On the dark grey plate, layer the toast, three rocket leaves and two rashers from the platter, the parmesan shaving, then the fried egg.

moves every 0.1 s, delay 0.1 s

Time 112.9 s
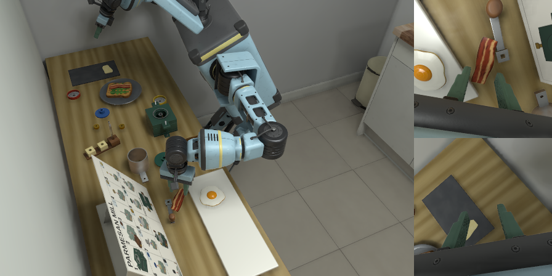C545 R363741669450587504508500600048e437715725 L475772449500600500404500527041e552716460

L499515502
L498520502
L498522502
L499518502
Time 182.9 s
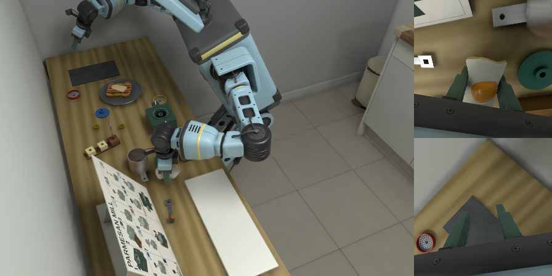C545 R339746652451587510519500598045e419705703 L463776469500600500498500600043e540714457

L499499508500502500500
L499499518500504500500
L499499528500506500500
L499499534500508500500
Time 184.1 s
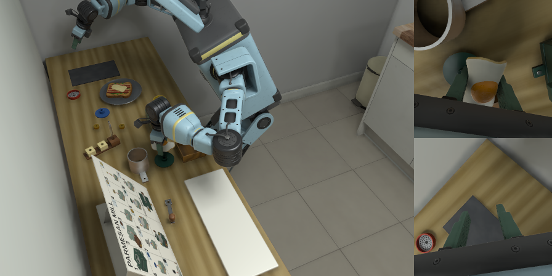C545 R339746652451587510519500598045e419705703 L453776506500600500526500597043e512720456

L468500521501510500500
L465500516500511500500
L465500515500512500500
L466499518500511501500
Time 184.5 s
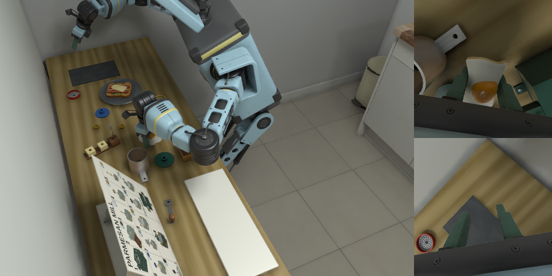C545 R339746652451587510519500598045e419705703 L441776514501600500539500592043e499723460

L469499525500508501500
L472499531500505500500e461500520
L477499536500503500500
L481499539
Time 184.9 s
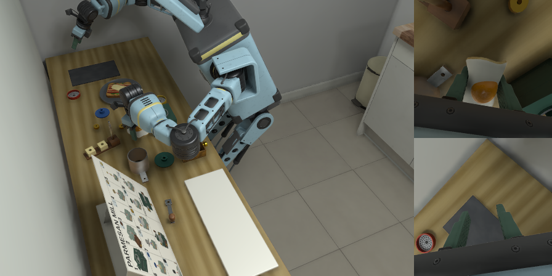C545 R339746652451587510519500598045e419705703 L427775525500600500549500587043e482724467

L483500541501502500500
L484499541
L484499541500502500500
L483499541
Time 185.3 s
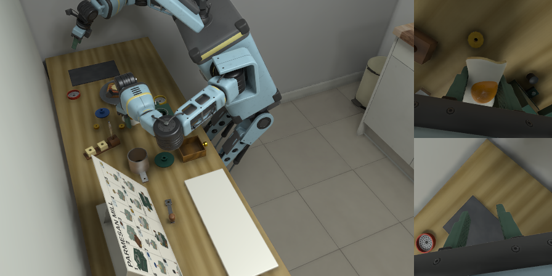C545 R339746652451587510519500598045e419705703 L420775543500600500551500586043e467725478

L484499541500502501500
L485499538
L488499530501501500500
L491500520
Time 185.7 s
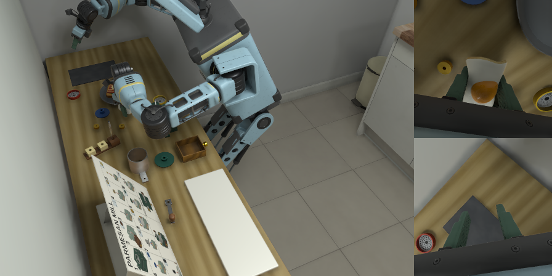C545 R339746652451587510519500598045e419705703 L413775561500600500553500584043e454726495

L495500509
L499500503
hold
hold
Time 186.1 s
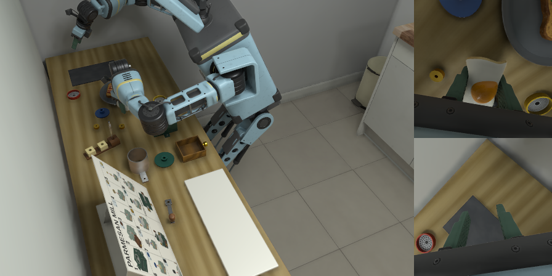C545 R339746652451587510519500598045e419705703 L412775564500600500554500584043e452726497

L497497507
L493495517
L489492528
L486492534
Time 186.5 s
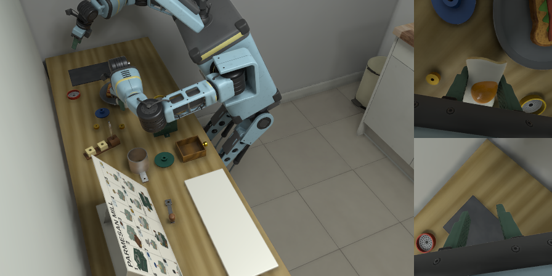C545 R339746652451587510519500598045e419705703 L409773570500600500553500584043e449725504

L484493537500501500500
L484495538
L484497538
L484499538
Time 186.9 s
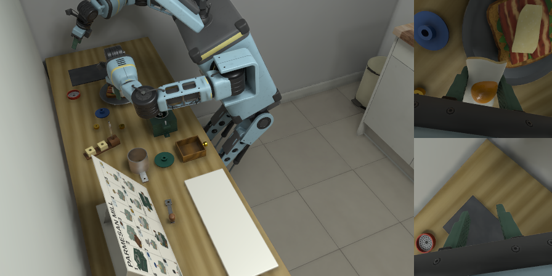C545 R339746652451587510519500598045e419705703 L403771584500600500554500584043e444723516

L484501538
L484501536
L487504529500500500500
L491507520
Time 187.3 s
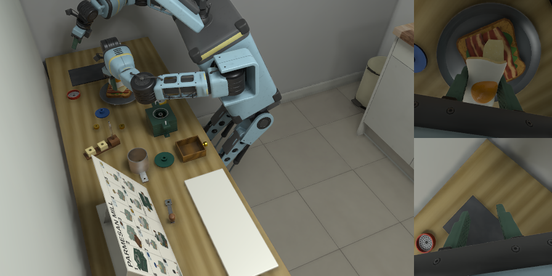C545 R339746652451587510519500598045e419705703 L396771600500600500554500584043e441721535

L496511510
L499512503
L500508500
hold
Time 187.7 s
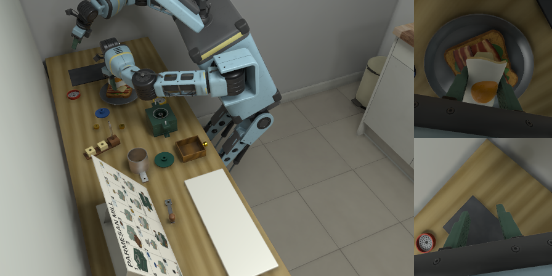C545 R339746652451587510519500598045e419705703 L394775604500600500554500584043e441723542

hold
hold
L500499500501500500540
L500500500501500500540
L500500500500500500540
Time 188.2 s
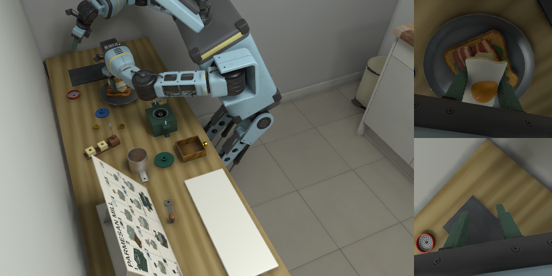C545 R339746652451587510519500598045e419705703 L394775604500600500554500584052e441723542

L500500501500500500540
L500500501500500500530
L500500500
hold
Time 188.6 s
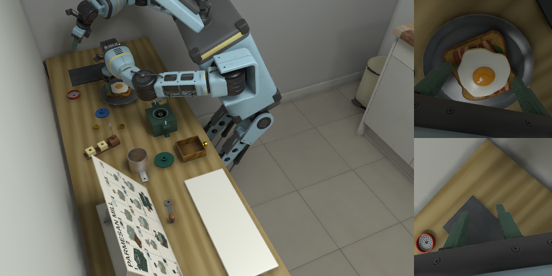C545 R339746652451587510519500598045e419705703 L394776604500600501554500584109e441723542

hold
L500496500
L500488500
L501478499
L503469498
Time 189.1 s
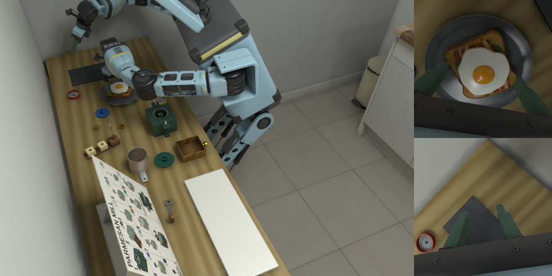C545 R339746652451587510519500598045e419705703 L394772604500600501554500584110e441720541

L506465496502499504500
L510466494506497511500
L514468492509495515500
L517467491510495517500
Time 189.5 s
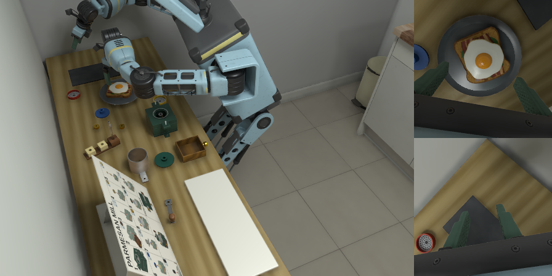C545 R339746653451587510519500598045e419705703 L398758602489599506552500586110e441715529

L519466490510495518500
L517472492509496515500
L512480494506497511500
L506490497503499506500
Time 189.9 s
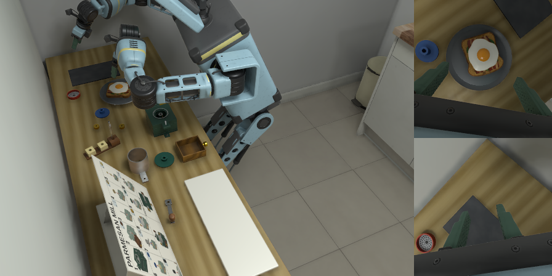C545 R339746652451587510519500598045e419705703 L404746599467593517546500589110e443713517

hold
hold
hold
hold
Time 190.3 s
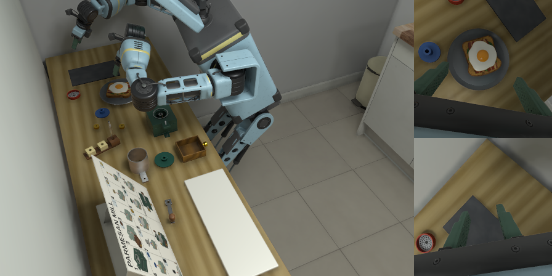C545 R339746652451587510519500598045e419705703 L406743598462590520545500589110e444712514

hold
hold
hold
hold
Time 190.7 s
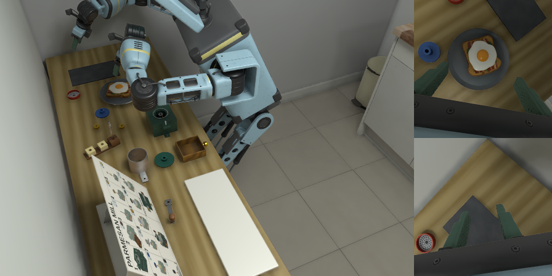C545 R339746652451587510519500598045e419705703 L406743598462590520546500589110e444712514

hold
hold
hold
hold
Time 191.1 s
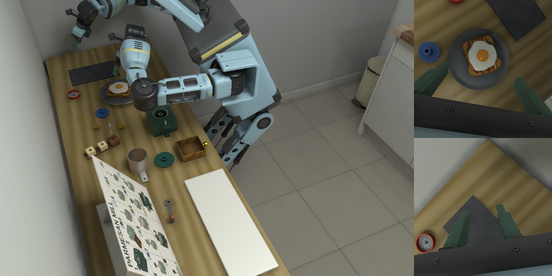C545 R339746652451587510519500598045e419705703 L406743598462590520546500589110e444712514

done
